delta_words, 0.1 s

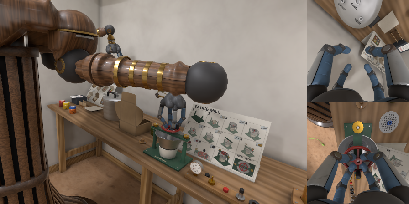R 119 340 852, 0 100 0, 100 0 8, 25, tips 0 -22 178, 23 1 178, 0 23 179, -22 1 178. L -329 75 1564, 13 94 31, -64 32 -70, 69, tips 0 45 179, 45 0 179, 0 -44 179, -44 0 178. Base. Camera 1304, 2 25 97, 100 -8 0

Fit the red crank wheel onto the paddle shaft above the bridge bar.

R right 1 down 5 tipaway 0 close 15t500511494i483501491m499483492r515501492 L right 0 close 1t500500500i500500500m500500500r500500500
